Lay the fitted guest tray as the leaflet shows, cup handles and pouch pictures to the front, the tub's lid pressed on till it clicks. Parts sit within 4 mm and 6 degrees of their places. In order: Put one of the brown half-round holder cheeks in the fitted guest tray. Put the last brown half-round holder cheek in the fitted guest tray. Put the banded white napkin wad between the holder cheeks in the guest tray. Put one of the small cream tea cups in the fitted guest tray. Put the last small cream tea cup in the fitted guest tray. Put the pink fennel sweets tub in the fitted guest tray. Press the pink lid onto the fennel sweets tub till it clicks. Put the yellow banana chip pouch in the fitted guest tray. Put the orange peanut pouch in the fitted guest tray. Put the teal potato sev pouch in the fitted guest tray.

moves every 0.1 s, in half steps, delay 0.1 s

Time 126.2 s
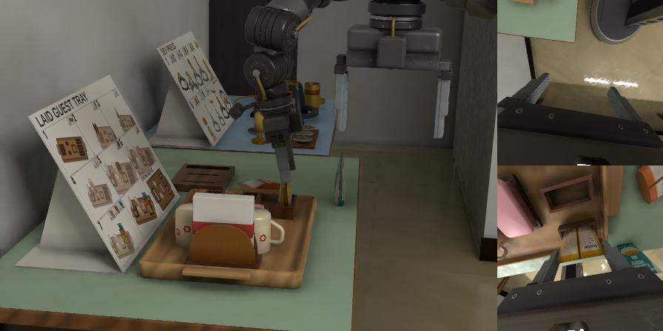C516 R521623638521598497514500599077e546523676 L544567498500600500597500475110e567483443

hold
R500502500500500500514
hold
hold
hold
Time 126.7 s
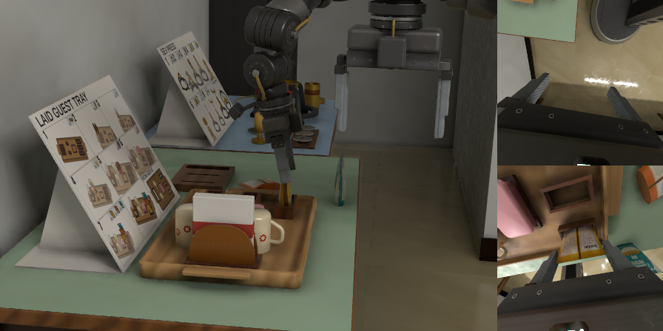C516 R521623638521598497514500599088e546523676 L544567498500600500597500475110e567483443

hold
hold
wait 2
R494474500
R489450505500502500507
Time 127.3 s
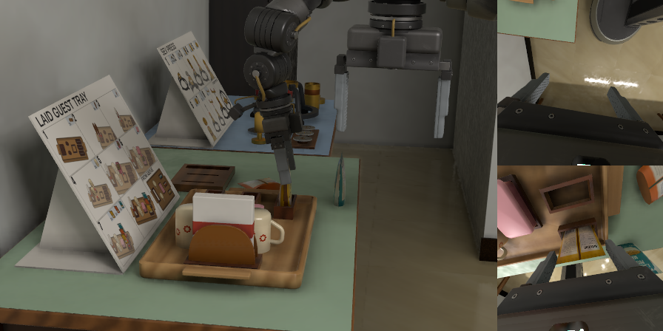C516 R521623638521598497514500599091e546524676 L544567498500600500597500475110e567483443

R483442518500510500500
R485458537499518498500
R483484554498528494500
R485506564500534494500
